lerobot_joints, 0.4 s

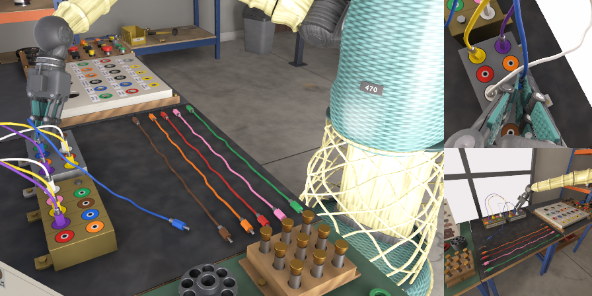R joints 135 60 29 91 -57 -41 -19, 840 -509 93, 45 26 -86, 48 -88 -2, 8. Torso joints 473. Base. Camera 1183 324 531, -66 -56 -51, -65 76 0
{"j1.pos": 135.2, "j2.pos": 59.8, "j3.pos": 29.1, "j4.pos": 91.1, "j5.pos": -56.9, "j6.pos": -41.3, "j7.pos": -18.9, "grip.pos": 7, "t1.pos": 473.4, "forward.pos": 0.0, "left.pos": 0.0, "turn_left.pos": 0.0}

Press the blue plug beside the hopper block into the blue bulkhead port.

{"j1.pos": 133.9, "j2.pos": 59.7, "j3.pos": 29.0, "j4.pos": 90.8, "j5.pos": -56.6, "j6.pos": -40.5, "j7.pos": -19.4, "grip.pos": 0, "t1.pos": 473.2, "forward.pos": 0.0, "left.pos": 0.0, "turn_left.pos": 0.0}
